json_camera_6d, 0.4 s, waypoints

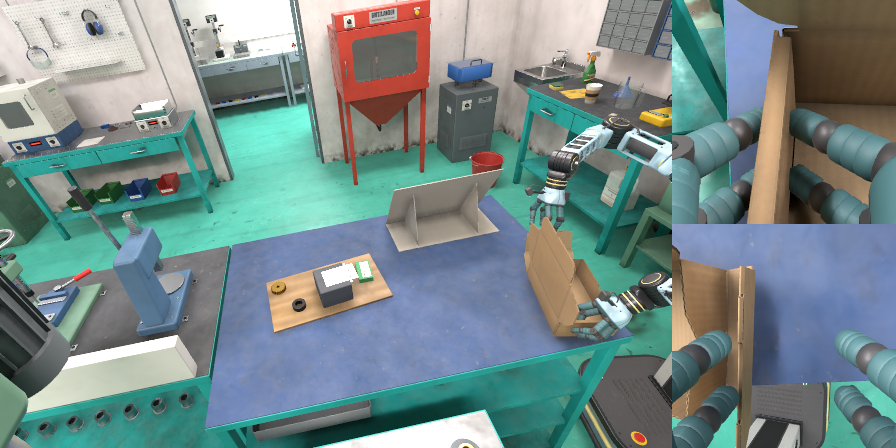R 710 5 1195, -10 94 34, 5 -33 94, 56, tips 18 -36 131, 19 36 131, -19 39 131, -19 -36 131. L 682 297 989, -68 59 43, 1 -59 81, 4, tips 19 8 127, 19 -12 129, -19 -11 129, -19 8 127. Base. Camera 936, -13 -80 -58
{"right": {"position": [0.710, 0.005, 1.195], "rotation": [-0.994, -0.105, 0.011, 0.046, -0.335, 0.941], "gripper": 0.056, "thumb": [0.018, -0.036, 0.131], "index": [0.019, 0.036, 0.131], "middle": [-0.019, 0.039, 0.131], "ring": [-0.019, -0.036, 0.131]}, "left": {"position": [0.682, 0.297, 0.989], "rotation": [-0.733, -0.553, -0.396, 0.007, -0.588, 0.809], "gripper": 0.004, "thumb": [0.019, 0.008, 0.127], "index": [0.019, -0.012, 0.129], "middle": [-0.019, -0.011, 0.129], "ring": [-0.019, 0.008, 0.127]}, "base": [0.000, 0.000, 0.000]}

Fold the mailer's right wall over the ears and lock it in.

{"right": {"position": [0.720, 0.050, 1.278], "rotation": [-0.991, -0.119, 0.061, 0.074, -0.115, 0.991], "gripper": 0.058, "thumb": [0.019, -0.036, 0.131], "index": [0.019, 0.037, 0.131], "middle": [-0.019, 0.038, 0.131], "ring": [-0.019, -0.036, 0.131]}, "left": {"position": [0.682, 0.303, 0.991], "rotation": [-0.714, -0.575, -0.400, 0.022, -0.589, 0.808], "gripper": 0.000, "thumb": [0.018, -0.001, 0.122], "index": [0.019, 0.013, 0.115], "middle": [-0.019, 0.012, 0.115], "ring": [-0.019, -0.013, 0.115]}, "base": [0.000, 0.000, 0.000]}
